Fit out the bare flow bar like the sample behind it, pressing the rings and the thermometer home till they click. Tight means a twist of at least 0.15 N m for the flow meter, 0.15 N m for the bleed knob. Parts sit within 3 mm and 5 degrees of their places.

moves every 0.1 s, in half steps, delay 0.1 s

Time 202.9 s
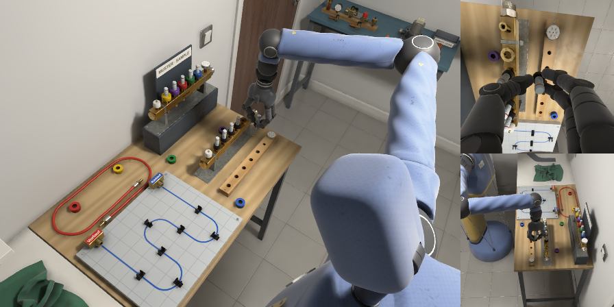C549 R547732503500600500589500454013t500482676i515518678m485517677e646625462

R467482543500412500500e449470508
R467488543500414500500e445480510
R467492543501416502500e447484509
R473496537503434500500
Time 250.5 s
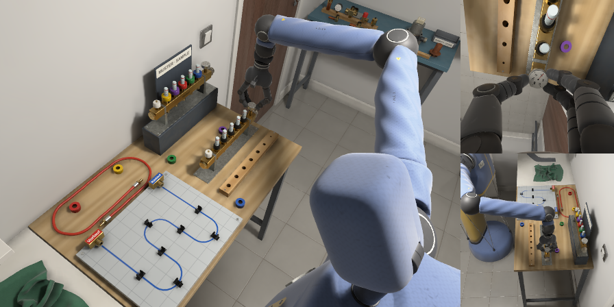C549 R545736531495600495411498545027t500474676i515526678m485522678e631624466

R499516496t500538481i500467486m500471487
R500526497
R500530497
R499532496i500468487
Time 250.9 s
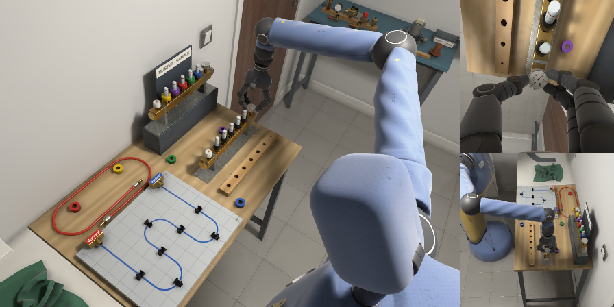C549 R545739531495600495411498545027t500474675i515525678m485522677e630625467

R500534497
hold
R500524497
R500524497499500498500
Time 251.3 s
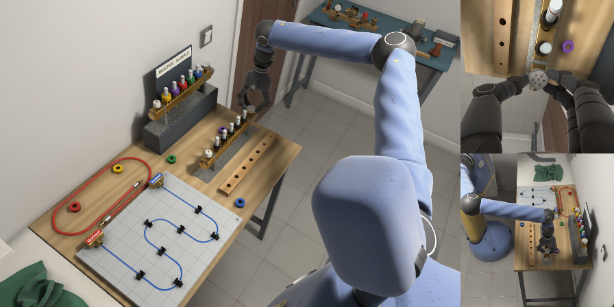C549 R545741531495600495411497545027t500474675i515525677m485522677e630627467

hold
hold
R500516497e494504502
R499510496e496500501
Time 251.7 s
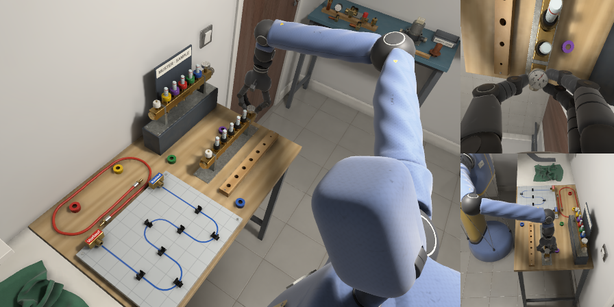C549 R545741531495600495411498545027t500474675i515525677m485522677e629627467

R499502496
R499494496
R499494496
R499494496
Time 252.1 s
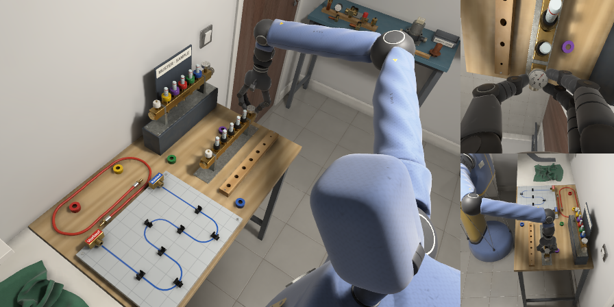C549 R545740531495600494411498545027t500474675i515525678m485522677e629626467

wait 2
Rt500520493i500483495m500485495
R499496496t500499500i500499500m500499500
Rt500499500i500501500m500501500
R500494497t500498500i500502500m500502500
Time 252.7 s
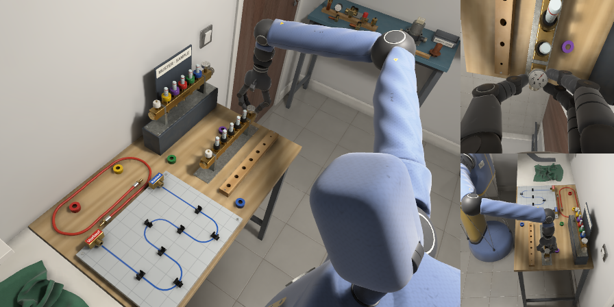C549 R545740531495600495411498545030t500472676i515526678m485523678e630625467

R500484497t500498500i500503500m500503500
R501470494t500494500i500506500m500509500
R501458492t500493501m500509500
R499452486500496500500t500497501
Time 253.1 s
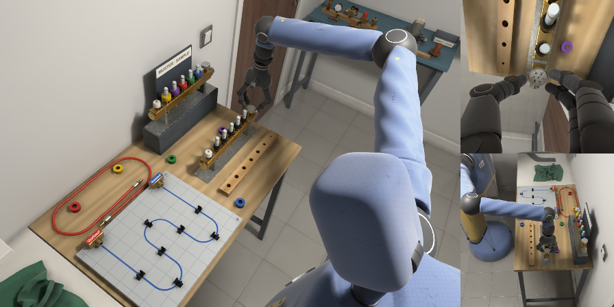C549 R545736531496600495411498545040t500467676i515531678m485529678e630624467

R501456464501478502500m500503500e511478492
R502466442503454500500
R504480420504432502500t500499500
R506494406502418503500t500499500
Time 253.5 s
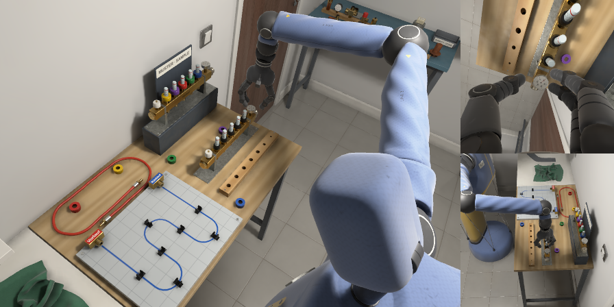C549 R546728522496600496402497522045t500466677i515534678m485534678e635619464

R508504398502408503500e544496485
R507510391504400502500e537494486
R505514388504396502500e533500488
R505520388501396502500e530506490
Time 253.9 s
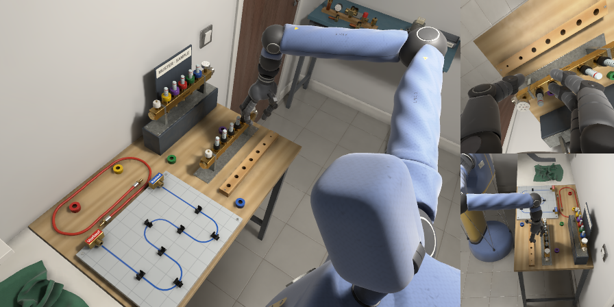C549 R547730500497600497412496453046t500465677i515534678m485534678e646618460

R500526391501398502500e518506494
R491530393501398502500e504504499
R484530393501398502500e492500503
R477530393501398502500e480496507
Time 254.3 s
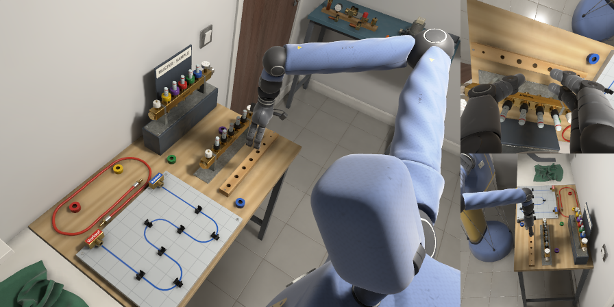C549 R547736477498600498471497404046t500465677i515534678m485534678e650618459

R472528394503398500500e468494511
R471528395503396500500e455496513
R469528396500396500500e448492513
R468528397500400500500e439492515
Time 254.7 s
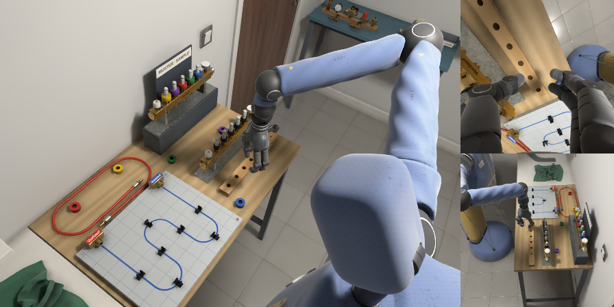C549 R541743454499600500547500412046t500465677i515534678m485534678e642615461

R468530405500404500500e433496517
R472530414500410500500e435500515
R478540432498420501500e443510514
R485548449498432501500e451524514
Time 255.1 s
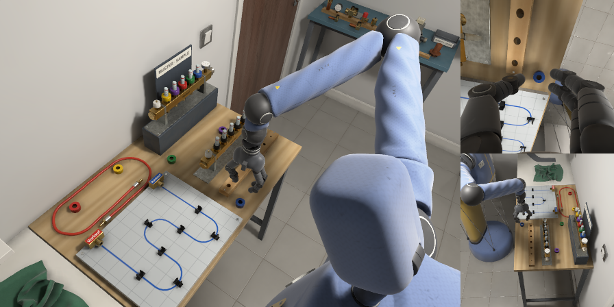C549 R534751435500600501593500464046t500465677i515534678m485534678e625612464

R492550469500456500500e474548519
R495546484500480500500e498568521
R500538493e513572518
R499528496e517562513
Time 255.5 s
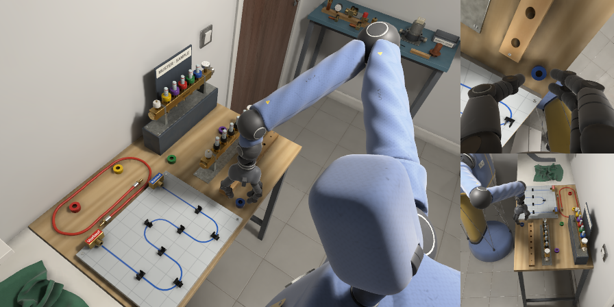C549 R533762429501600500600500492046t500465677i515534678m485534678e616621468

R499514496e517540507
Re514516502
hold
hold
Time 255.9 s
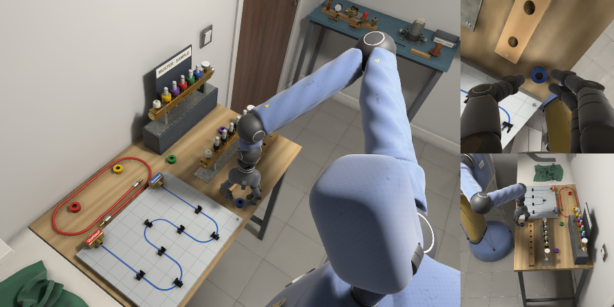C549 R533765429500600500600500492046t500465677i515534678m485534678e618629470

R502510499e512528503
R503522500e520550508
R504526499e520544508
R502520499
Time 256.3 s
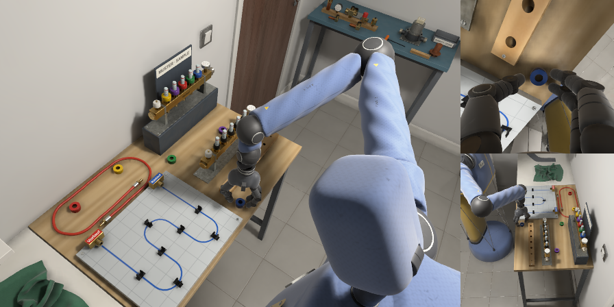C549 R533768430500600500600500492046t500465677i515534678m485534678e619634470

R500510497
hold
R499496496
hold
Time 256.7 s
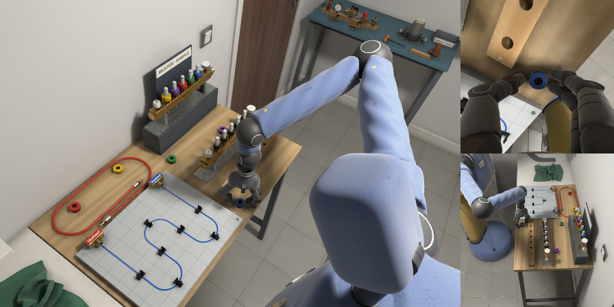C549 R533770430500600500600500492046t500465677i515534678m485534678e619637471

Rt500505500i500495500m500496500
Rm500495500
R499496498t500505500i500494500m500495500
Rt500505500i500494500m500495500
Rt500505500i500494500m500495500
